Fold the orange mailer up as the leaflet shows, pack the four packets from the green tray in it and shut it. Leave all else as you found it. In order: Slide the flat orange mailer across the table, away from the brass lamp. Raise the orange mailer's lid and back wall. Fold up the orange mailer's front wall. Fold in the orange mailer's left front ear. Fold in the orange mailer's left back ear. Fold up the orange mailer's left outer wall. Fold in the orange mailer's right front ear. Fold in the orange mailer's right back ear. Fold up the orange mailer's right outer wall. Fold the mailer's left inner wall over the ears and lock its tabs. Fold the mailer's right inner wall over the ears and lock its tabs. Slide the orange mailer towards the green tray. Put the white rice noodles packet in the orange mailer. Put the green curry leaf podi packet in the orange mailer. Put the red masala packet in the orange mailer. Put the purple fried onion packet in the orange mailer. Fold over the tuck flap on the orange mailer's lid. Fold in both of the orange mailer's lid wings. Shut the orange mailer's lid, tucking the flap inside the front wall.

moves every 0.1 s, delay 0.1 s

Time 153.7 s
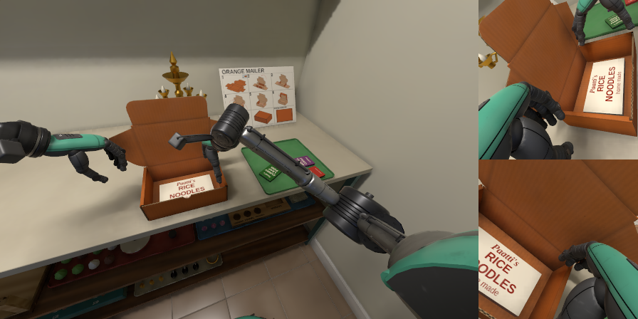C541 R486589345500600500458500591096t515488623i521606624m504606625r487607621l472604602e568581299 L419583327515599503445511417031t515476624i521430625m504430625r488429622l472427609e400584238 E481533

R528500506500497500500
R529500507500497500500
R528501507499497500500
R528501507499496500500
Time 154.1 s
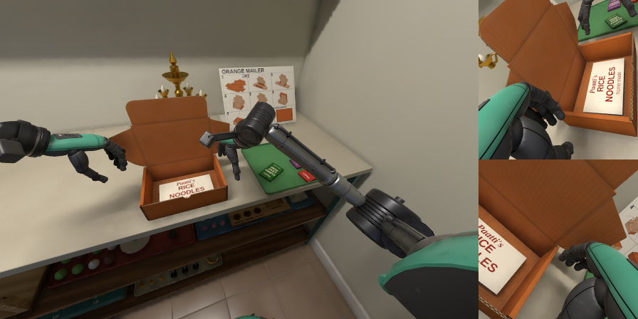C541 R498589348500600500454500589096t515488623i521606624m504606625r487607621l472604602e580579296 L419583327515599503445511417031t515476624i521430625m504430625r488429622l472427609e400584238 E481533

R528501508500496500500
R528501508500496500500
R527502509500495500500
R526503511500494500500
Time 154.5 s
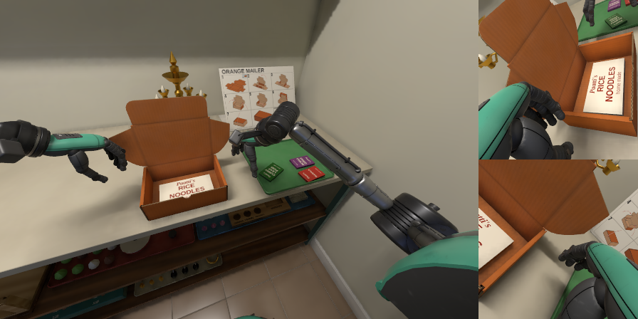C541 R510590351500600500448500585096t515488623i521606624m504606625r487607621l472604602e590576291 L419583327515599503445511417031t515476624i521430625m504430625r488429622l472427609e400584238 E481533

R526504512500494500500
R526504512500494500500
R526504512500494500500
R526505513500493500500
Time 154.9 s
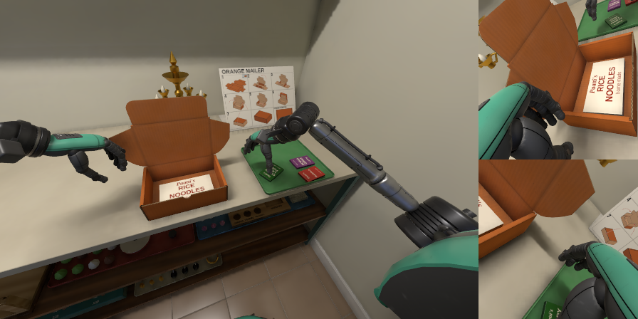C541 R521592356500600500440500580096t515488623i521606624m504606625r487607621l472604602e598572287 L419583327515599503445511417031t515476624i521430625m504430625r488429622l472427609e400584238 E481533

R526505513500493500500
R526506513500494500500
R526516512500494500500
R524525511500494500500
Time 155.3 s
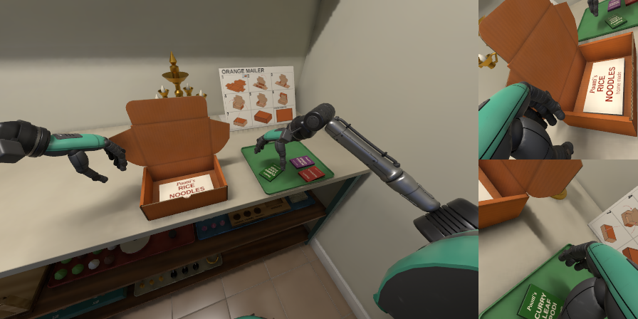C541 R532596362500600500432500573096t515488623i521606624m504606625r487607621l472604602e603570284 L419583327514599503445511417031t515476624i521430625m504430625r488429622l472427609e400584238 E481533

R515519507500496500500
R505507503
hold
hold
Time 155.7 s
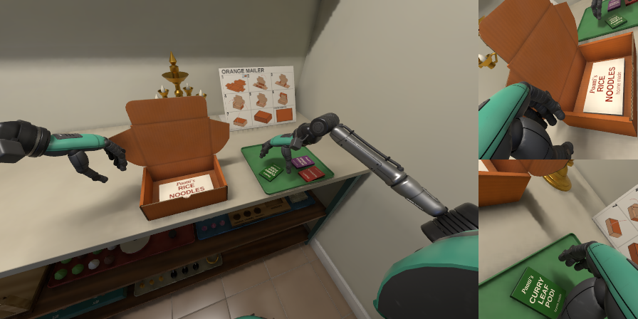C541 R536601364500600500429500571096t515488623i521606624m504606625r487607621l472604602e603570282 L419583327514599503445511417031t515476624i521430625m504430625r488429622l472427609e400584238 E481533

hold
hold
hold
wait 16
R498508499t500509502i500492502m500497500r500497500l500498501
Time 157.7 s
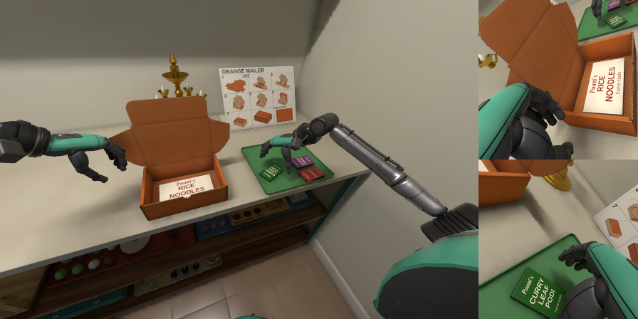C541 R536601364500600500429500571096t515488623i521606624m504606625r487607621l472604602e603570282 L419583327514599503445511417031t515476624i521430625m504430625r488429622l472427609e400584238 E481533

R496516499t500511502i500490502m500492500r500491500l500494503
R497518500m500488500r500488500l500492504
R498515500t500506500i500495500m500488500r500488500
R499513500t500504500i500497500m500495500r500495500l500495502
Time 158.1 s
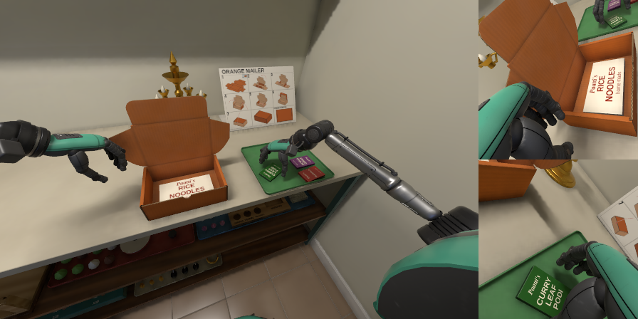C541 R535608364500600500429500571081t515499625i521595626m504595625r487595621l472597606e602573281 L419583327514599503445511417031t515476624i521430625m504430625r488429622l472427609e400584238 E481533

R500512499t500504500i500497500m500496500r500497500l500496502
R500511499t500501500i500501500m500499500
R500510500t500506500i500498500m500498500
R500506500t500501500i500499500
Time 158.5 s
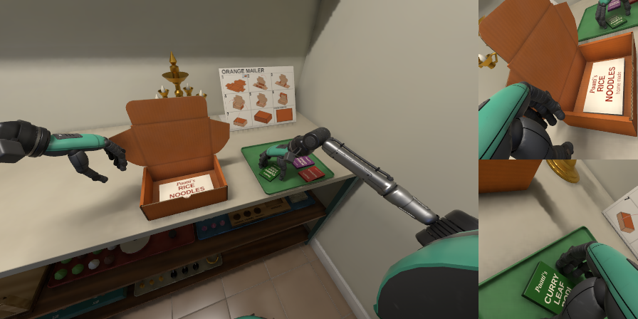C541 R534612364499600501429499571075t515503625i521594626m504591625r487592621l472593608e602574281 L419583327514599503445511417031t515476624i521430625m504430625r488429622l472427609e400584238 E481533

Rt500503500i500499500m500499500
Rt500508500i500497500m500497500
Rt500510500i500496500
Rt500511500i500495500m500495500r500494500l500495501
Rt501517499i500491500m500493500r500493500l500494501
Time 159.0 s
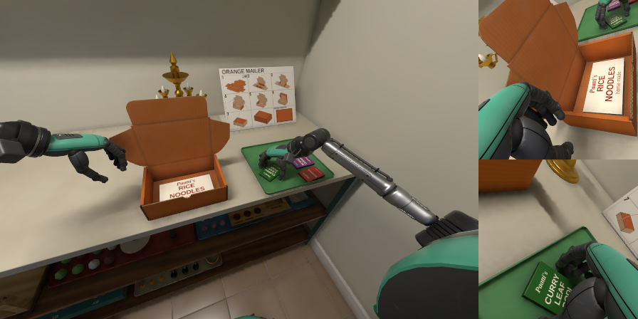C541 R534612364500600501429499571068t515507624i521591626m504589625r487592621l473593608e602574281 L419583327514599503445511417031t515476624i521430625m504430625r488429622l472427609e400584238 E481533

Rt501517499i500490500m500493500r500493500l500494501
Rt501516499i500490500m500493500r500494500l500495500
Rt501513498i500489499m500492499r500493500l500493500
Rt500513498m500491499r500493500l500494500
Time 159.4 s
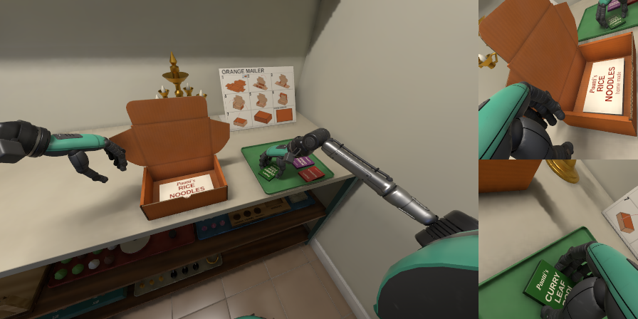C541 R534612364499600501429499571051t516518624i521584625m504584625r487583622l473584609e602574281 L419583327514599503445511417031t515476624i521430625m504430625r488429622l472427609e400584238 E481533

Rt500514497i500491499m500491499r500498500l500495500
Ri500492500
hold
hold
hold
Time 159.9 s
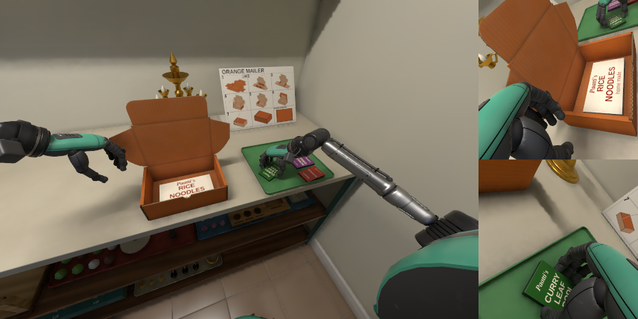C541 R534612364499600501429499571050t516517624i521583625m504582625r487582622l473578609e602574281 L419583327514599503445511417031t515476624i521430625m504430625r488429622l472427609e400584238 E481533

hold
R500489499
R498474498
R488462497500502500500
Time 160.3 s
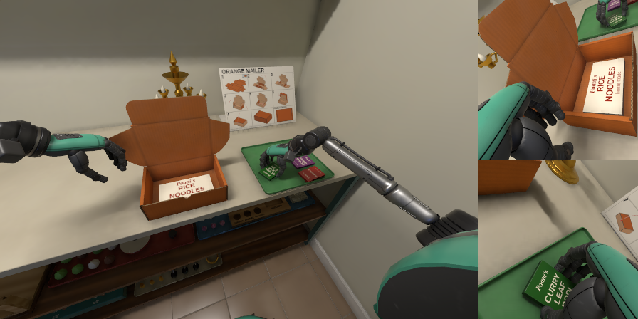C541 R534607364500600500429499571050t516517624i521582625m504582625r487582622l473578609e602572281 L419583327514599503445511417031t515476624i521430625m504430625r488429622l472427609e399584238 E481533

R479459492500504500500
R471461488500507499500
R466467485500510499500
R464480482500514500500
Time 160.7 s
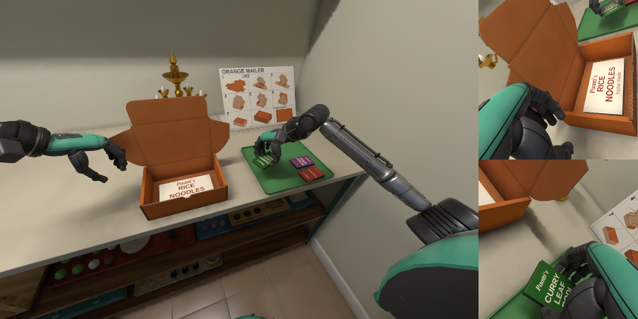C541 R523591359500600500437500578050t516517624i521582625m504582625r487582622l473578609e598572288 L419583327514599503445511417031t515476624i521430625m504430625r488429622l472427609e400584238 E481533

R464492480500516500500
R461497478500516500500
R457499478500515500500
R452500481500511500500
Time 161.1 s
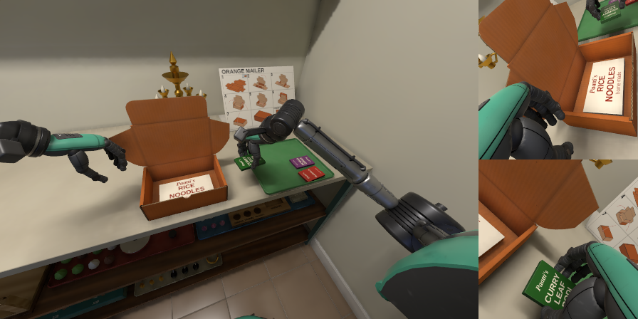C541 R506589350500600500457500590050t516517624i521582625m504582625r487582622l473578609e585577294 L419583327514599503445511417031t515476624i521430625m504430625r488429622l472427609e399584238 E481533

R449500484500507500500
R449499486500504500500t499515498r501498500
R449499486500502500500
R449500486500502500500
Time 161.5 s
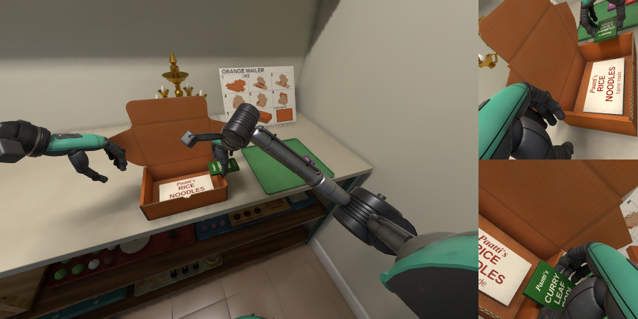C541 R481589343500600500465500594050t515517624i521582626m504582625r488582622l473578609e565581300 L419583327514599503445511417031t515476624i521430625m504430625r488429622l472427609e400584238 E481533

R449500487
R449499487500502500500e456495506
R453499487
R471499492501501501500
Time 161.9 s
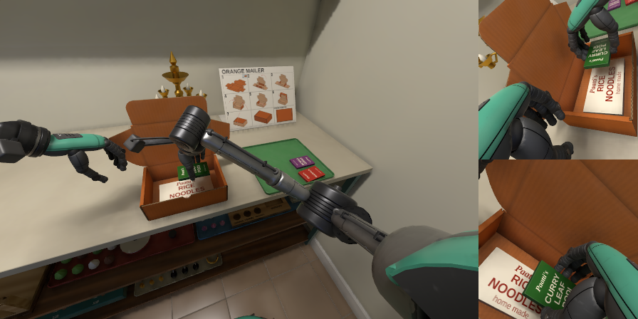C541 R462589338501600499467501595050t515517624i521582626m504582625r488582622l473578609e545579303 L419583327514599503445511417031t515476624i521430625m504430625r488429622l472427609e400584238 E481533

R490500497
hold
hold
hold
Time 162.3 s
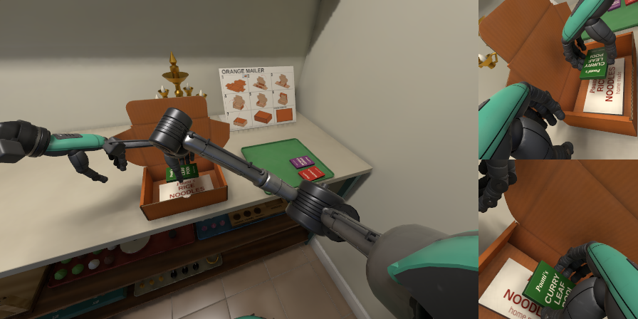C541 R459589338500600500468500595050t515517624i521582626m504582625r488582622l473578609e543579302 L419583327514599503445511417031t515476624i521430625m504430625r488429622l472427609e399584238 E481533

hold
R500514502
R499529504
R499536503
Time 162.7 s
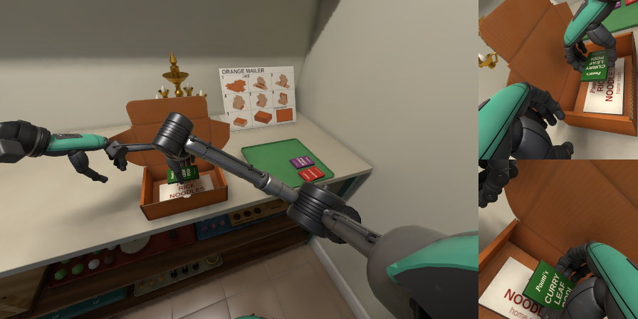C541 R459597339500600500468500595050t515517624i521582626m504582625r488582622l473578609e545581301 L419583327514599503445511417031t515476624i521430625m504430625r488429622l472427609e400584238 E481533

R500534500
R501527499
R501518499
R500509500
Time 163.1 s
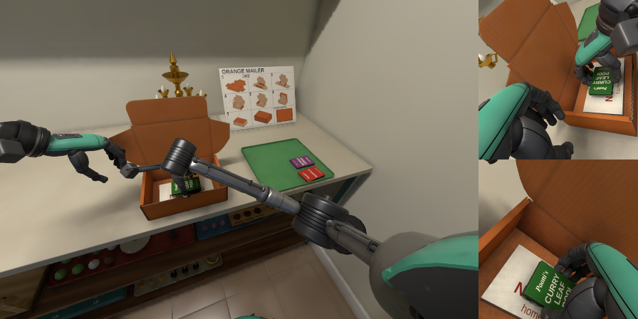C541 R459607339500600500468500595050t515517624i521582626m504582625r488582622l473578609e547585298 L419583327514599503445511417031t515476624i521430625m504430625r488429622l472427609e400584238 E481533

hold
Rt501516497r499499500
hold
Rt501512498i500495499m500495499r500499500
Rt500504500i500498500m500498500r501500500
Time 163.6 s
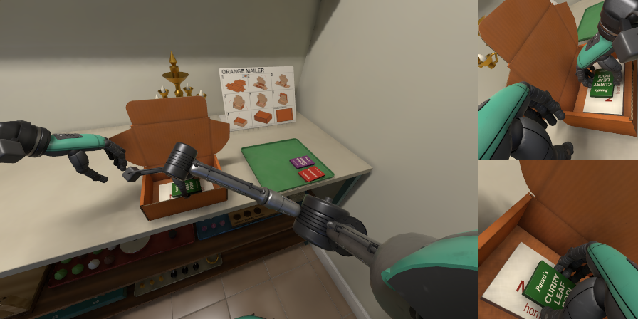C541 R459608339500600500468500595050t515517624i521582626m504582625r487582622l473578609e547586298 L419583327514599503445511417031t515476624i521430625m504430625r488429622l472427609e400584238 E481533

Rt500499500i500501500m500501500l500501500
Rt499499500i500501500m500501500r500502500l500502500
Rt499498500i500502500m500502500r500503500l500503500
Rt500498500i500503500m500503500r500503500l500503500
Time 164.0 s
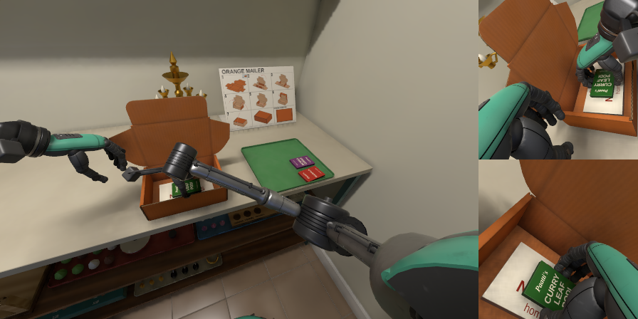C541 R459608339500600500468500595055t515514624i521584625m504584625r488584622l473580609e547586298 L419583327514599503445511417031t515476624i521430625m504430625r488429622l472427609e400584238 E481533

Rt500493500i500505500m500506500r500506500l500507500
Rt500487500i500510500m500510500r500510500l500513498
Rt500483500i500514500m500514500r500514500l499516496
Rt500485500i500513500m500517500r500517500l499515494
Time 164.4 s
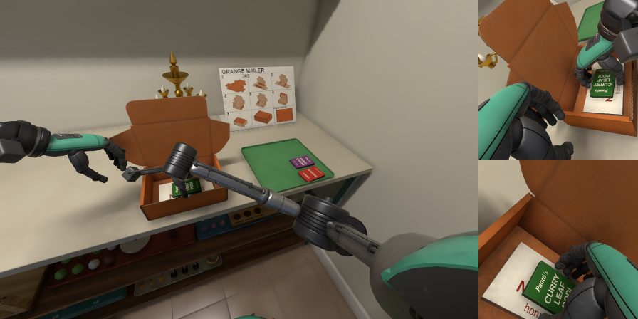C541 R459608339500600500468500595077t515502624i521594626m504594625r488594622l473593607e547586298 L419583327514599503445511417031t515476624i521430625m504430625r488429622l472427609e400584238 E481533

Rt500486498i500509499r500512500l499511495
Ri500506499r500507499
hold
Rm500501500
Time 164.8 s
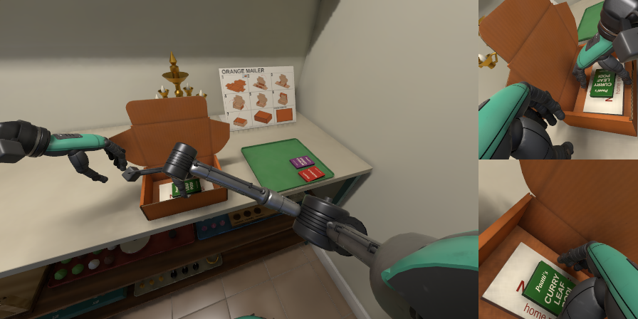C541 R459608339500600500468500595096t515489623i521603625m504606625r488606621l472604602e547586298 L419583327514599503445511417031t515476624i521430625m504430625r488429622l472427609e400584238 E481533

Rt500499500
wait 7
R500496500
R500479500e497491507
R501461500500499500500
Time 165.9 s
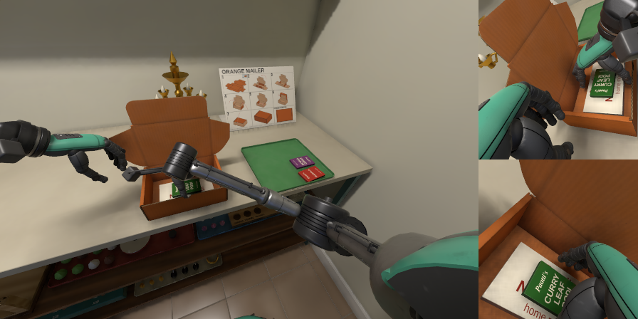C541 R459606339500600500468500595096t515488623i521604625m504606625r488607621l472604602e547584299 L419583327514599503445511417031t515476624i521430625m504430625r488429622l472427609e400584238 E481533

R510456502500496500500
R520462504500492500500
R533477507499487499500
R542492510499483499500
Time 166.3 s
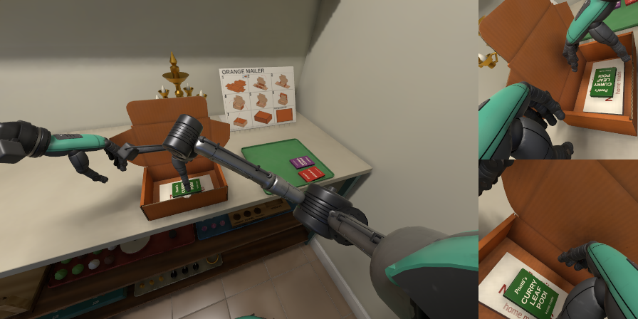C541 R465589340500600501459499591096t515488623i521604625m504606625r488607621l472604602e553580303 L419583327515599503445511417031t515476624i521430625m504430625r488429622l472427609e400584238 E481533

R546499511500482500500
R546499510500482501500
R546499509499481500500
R546499510499481500500
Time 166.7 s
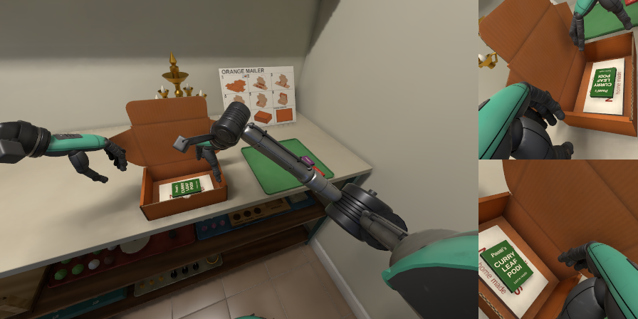C541 R484589344500600501436499577096t515488623i521604625m504606625r488607621l472604602e574579299 L419583327515599503445511417031t515476624i521430625m504430625r488429622l472427609e400584238 E481533

R545499510499482500500
R545500510499482500500
R546501510500482500500
R545502510500482500500
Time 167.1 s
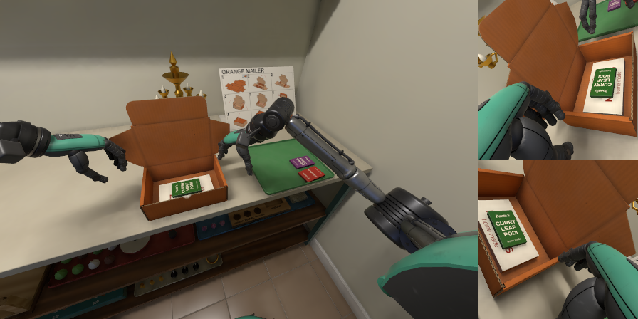C541 R507589349500600501415500553096t515488623i521604625m504606625r488607621l472604602e591574292 L419583327515599503445511417031t515476624i521430625m504430625r488429622l472427609e400584238 E481533

R545503509499482500500
R544503509499481500500
R544503509500481500500
R544504509500482500500
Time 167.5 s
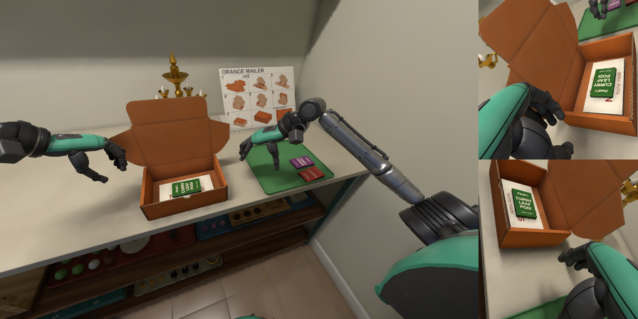C541 R523590352499600500405499531096t515488623i521604625m504606625r488607621l472604602e600569288 L419583327515599503445511417031t515476624i521430625m504430625r488429622l472427609e400584238 E481533

R544505508499482499500
R544504508500481499500
R544504508500481499500
R544504509500481499500
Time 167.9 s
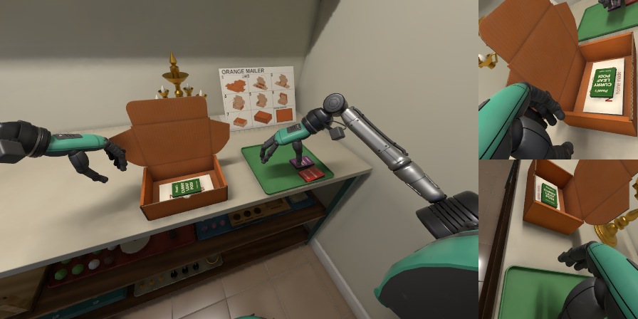C541 R542591356499600501400499503096t515488623i521604625m504606625r488607621l472604602e602566287 L419583327514599503445511417031t515476624i521430625m504430625r488429622l472427609e400584238 E481533

R544504509500481499500
R544504508499482499500
R544504508499482499500
R543506508500481499500e493487514
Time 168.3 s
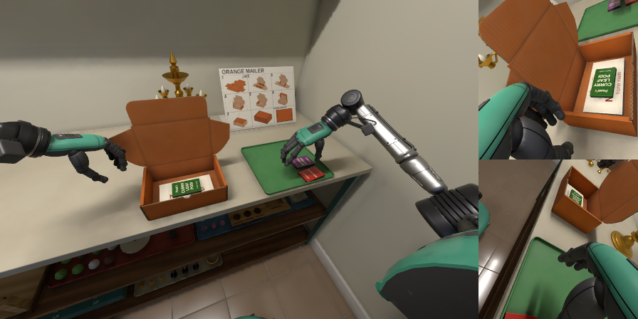C541 R562593359499600500403499476096t515488623i521604625m504606625r488607621l472604602e600563291 L419583327514599503445511417031t515476624i521430625m504430625r488429622l472427609e400584238 E481533

R537516507500484499500e494487513
R530523505500488498500
R516517503500493498500
R505506501500497499500
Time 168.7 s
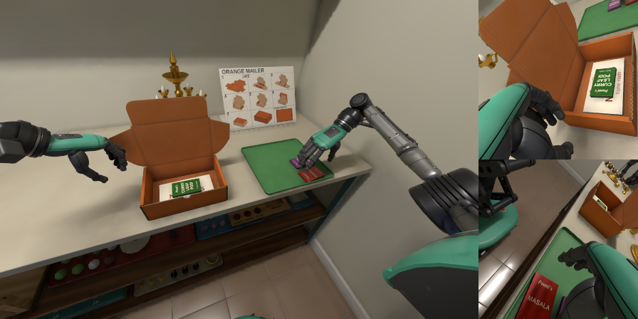C541 R576600362499600500410499456096t515488623i521604625m504606625r488607621l472604602e597560295 L419583327514599503445511417031t515476624i521430625m504430625r488429622l472427609e399584238 E481533

hold
hold
hold
hold
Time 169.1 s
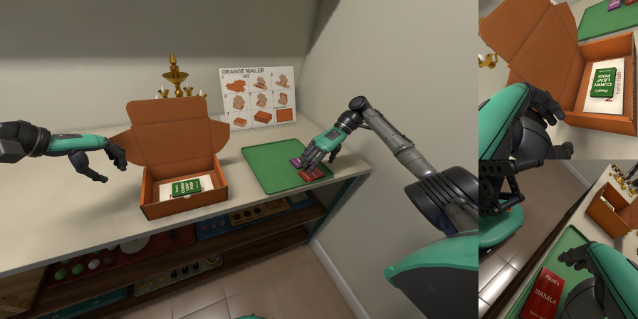C541 R577601362500600500411500455096t515488623i521604625m504606625r488607621l472604602e597560295 L419583327514599503445511417031t515476624i521430625m504430625r488429622l472427609e400584238 E481533

hold
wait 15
R497513499
R495526499
R497528499
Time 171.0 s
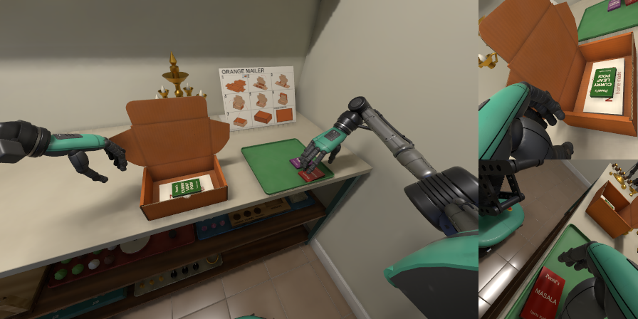C541 R576605362500600500411500455096t515488623i521604625m504606625r488607621l472604602e597562295 L419583327514599503445511417031t515476624i521430625m504430625r488429622l472427609e400584238 E481533

R499521500
R500511500
R500503499
hold
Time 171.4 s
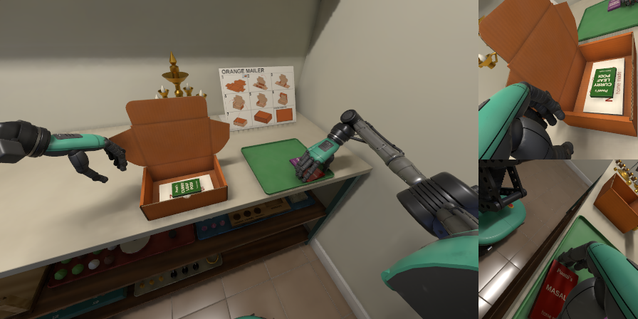C541 R575612362500600500411500455096t515488623i521604625m504607625r488607621l472604602e596564295 L419583327514599503445511417031t515476624i521430625m504430625r488429622l472427609e400584238 E481533

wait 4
R500501500
R500502500
R500502500m500499500
hold
R500502500500499499500
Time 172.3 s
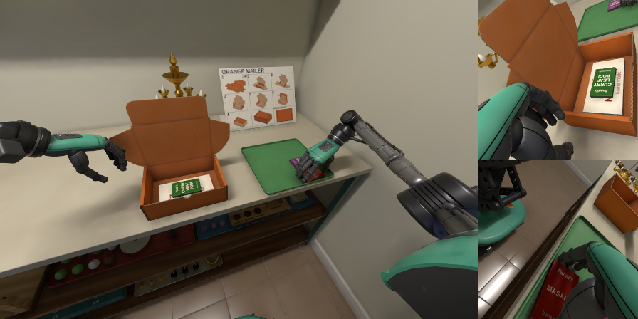C541 R575612362499600500411499455096t515488623i521604625m504607625r488607621l472604602e596564295 L419583327514599503445511417031t515476624i521430625m504430625r488429622l472427609e400584238 E481533

hold
Rm500499501
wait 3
Rm501498501
hold
Rt500509502i500497501m501496501r500496500l500498501
Rt500511501i500495500m500494500r500494500l500497502
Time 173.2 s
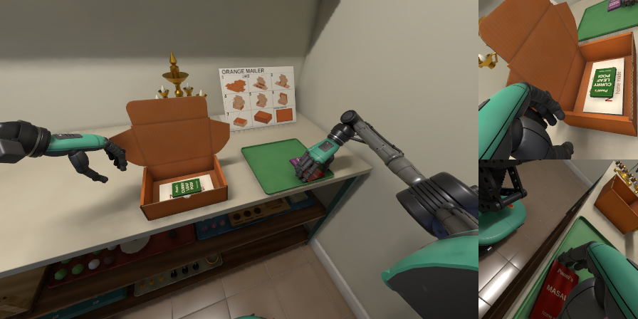C541 R575612362499600500411499454096t515488623i521604625m504607625r488607621l472604602e595564295 L419583327514599503445511417031t515476624i521430625m504430625r488429622l472427609e400584238 E481533

R500502500t500510501i500496500m500495500r500494500
Rt500506500m500495500r500494500
Rt500500501i500504499m500494501r500494500l500497501
Rm500494501r500494500l500497502
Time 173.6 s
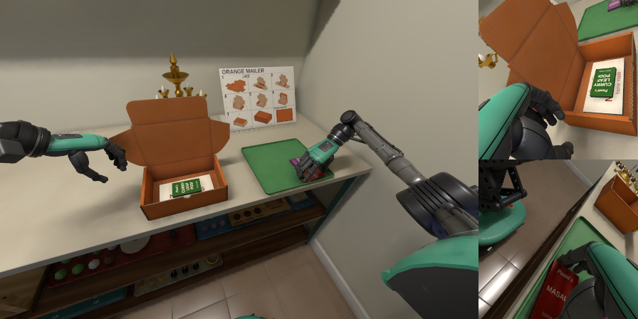C541 R575612362499600500411499454090t515496624i521599626m504604625r488599621l472601604e595564295 L419583327514599503445511417031t515476624i521430625m504430625r488429622l472427609e400584238 E481533

Rm500494501r500499500
Rl500501500
Rt500501500m500494500l500499500
Rl500498501
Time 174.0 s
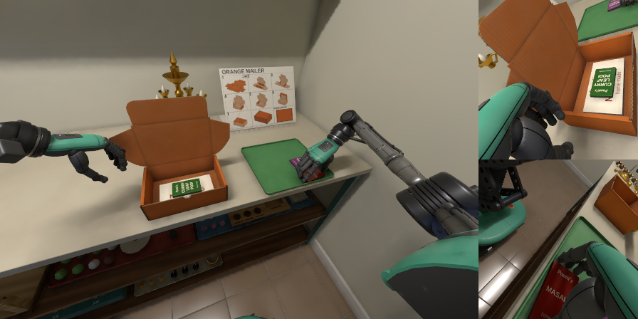C541 R575612362499600500411499454092t515495624i521603625m504601625r488598621l472598606e595564295 L419583327514599503445511417031t515476624i521430625m504430625r488429622l472427609e400584238 E481533

Rm500494501l501496502
Rm500493501l500495502
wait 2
Rm500494500l500495501
Rl500493501
Rt500504501i500499501m500499501r500498501l500504499
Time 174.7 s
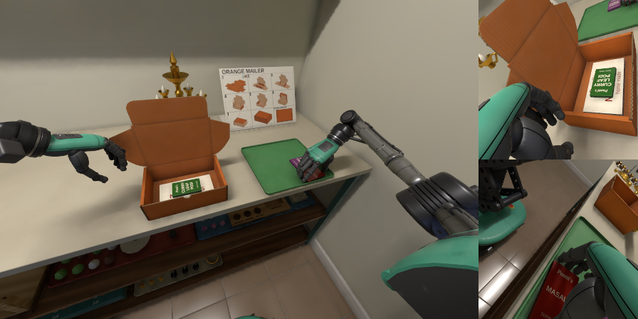C541 R575612362499600500411499454091t515494624i521603625m504597625r488597621l473589609e595564295 L419583327514599503445511417031t515476624i521430625m504430625r488429622l472427609e400584238 E481533

Rt500512502i500496501m500498501r500497501l500509497
Rt500519502i500492502m500496501
Rt500519502i500493502m500494501
Rt499518501i500494502m501492501l499502499
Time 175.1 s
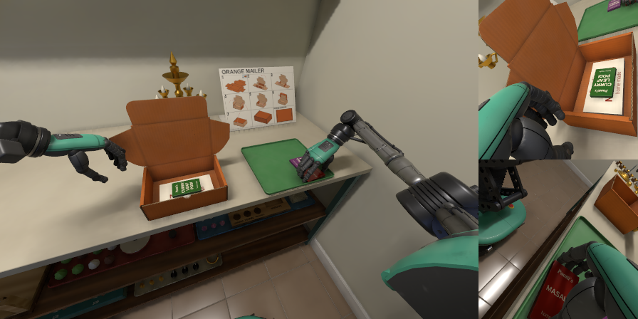C541 R575612362499600500411499454086t516498625i521599626m504598625r487597622l473593608e595564295 L419583327514599503445511417031t515476624i521430625m504430625r488429622l472427609e400584238 E481533

Rt499517501
hold
hold
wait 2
R498487500500501499500
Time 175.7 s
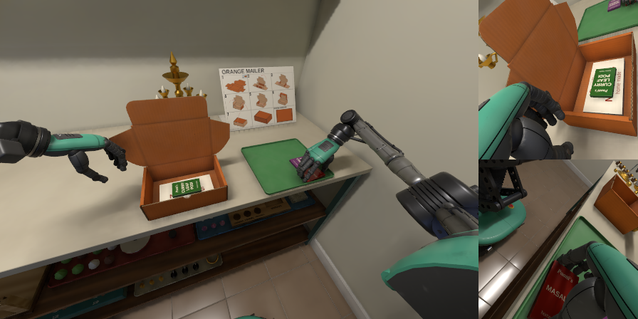C541 R575612362499600500411499454086t516498625i521599626m504598625r487597622l473592608e595564295 L419583327514599503445511417031t515476624i521430625m504430625r488429622l472427609e400584238 E481533

R494471499500502499500
R482462496501508500500
R469462493500513500500
R463466492500516500500
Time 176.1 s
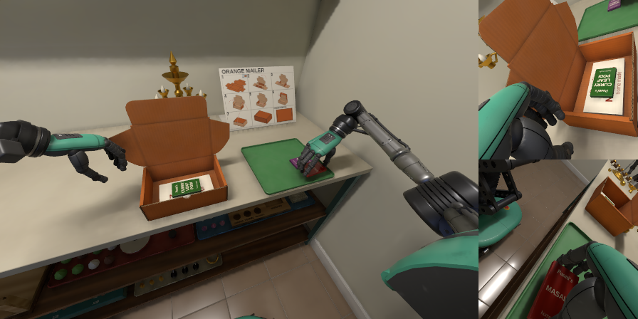C541 R568598360500600500407500464085t515497625i521599626m504597626r487597622l473592608e599562292 L419583327514599503445511417031t515476624i521430625m504430625r488429622l472427609e399584238 E481533

R461471492500518500500e512495490
R464480493500519501500
R468489493500519501500
R470495494500519501500
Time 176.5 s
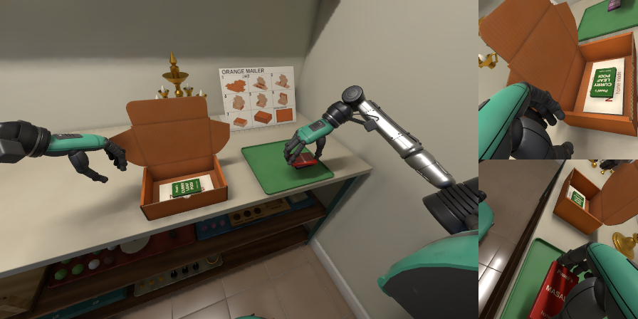C541 R554589358501600500401501487085t515497625i521599626m504597626r487597622l473592608e604561288 L419583327514599503445511417031t515476624i521430625m504430625r488429622l472427609e400584238 E481533

R471498495500519501500
R472499495500519501500
R472500495501519500500
R472500495501519500500
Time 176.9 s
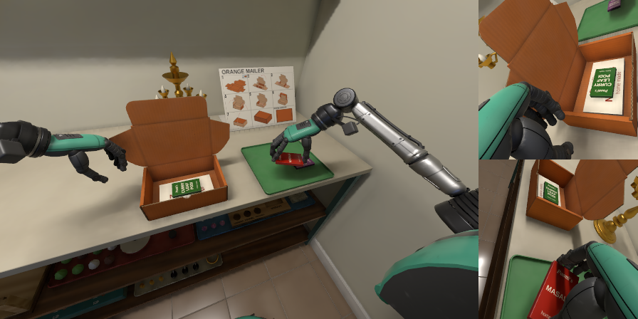C541 R542589355501600500401501516085t515497625i521599626m504597626r487597622l473592608e607560285 L419583327514599503445511417031t515476624i521430625m504430625r488429622l472427609e400584238 E481533

R472500494500519501500
R472499495500519501500
R472499495501519501500
R471499495501519500500
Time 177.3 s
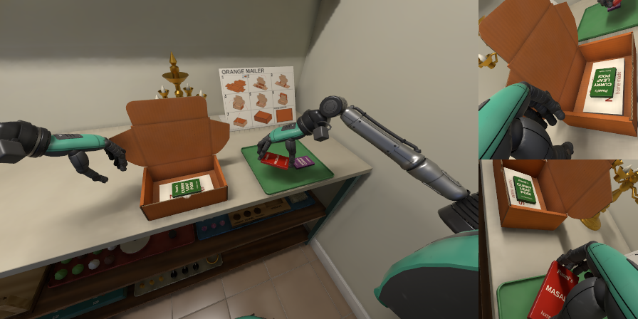C541 R529589353500600500410500543085t515497625i521599626m504597626r487597622l473592608e606562285 L419583327514599503445511417031t515476624i521430625m504430625r488429622l472427609e400584238 E481533

R472498494500519500500
R472499494500519500500
R471499494500519500500
R467499493500519500500
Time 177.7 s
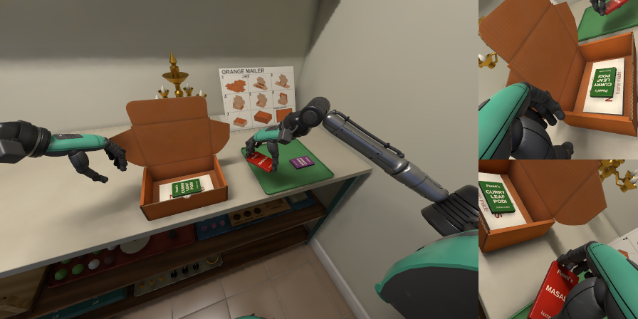C541 R517588351501600500426500567085t515497625i521599626m504597626r487597622l473592608e600566289 L419583327514599503445511417031t515476624i521430625m504430625r488429622l472427609e400584238 E481533

R463500492500518500500
R455500490501517500500
R449500488501514500500
R446500486500511500500
